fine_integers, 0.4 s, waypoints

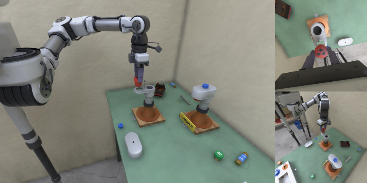R 642 66 256, -1 0 -100, -10 -99 0, 42. Base. Camera 398 -452 519, 36 78 -51, 91 -41 2
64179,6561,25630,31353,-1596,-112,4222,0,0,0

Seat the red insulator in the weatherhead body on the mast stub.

64828,6605,23526,31392,-1599,-66,3226,-3,13,5
